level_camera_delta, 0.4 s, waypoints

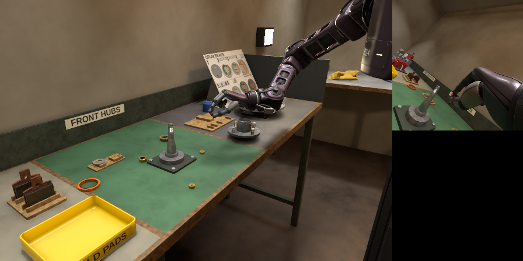R 53 259 833, -78 61 -16, -61 -79 0, 2, tips 13 28 105, 14 48 106, 5 37 55, -8 36 49, -18 35 45. Base. Camera 412, 0 36 93, 100 0 0

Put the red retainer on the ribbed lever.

R499499503499500504498t501507498i501494498m500500500r500499501l501499500 B500500500
